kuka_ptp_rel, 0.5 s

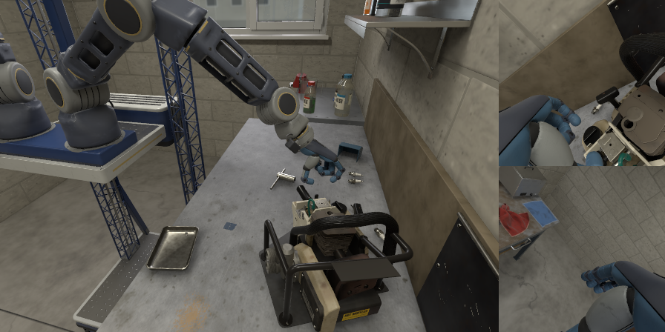R joints -28 -6 15 105 -28 55 54, 538 107 555, 0 0 -100, 100 0 0, 81, tips 13 -10 103, 18 89 104, 3 90 105, -11 90 102. L joints 69 54 -28 87 68 11 -28, 229 795 203, 16 6 -98, 37 -93 0, 25, tips 13 -13 90, 13 -66 92, 5 -36 62, -8 -34 56. Torso joints 757. Camera 772 761 566, -83 -22 -51, -25 97 -2

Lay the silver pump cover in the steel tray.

L: PTP_REL {A1 4.15, A2 2.24, A3 6.30, A4 -1.24, A5 1.90, A6 -4.34, A7 -4.35}
L: GRIP(25.3)
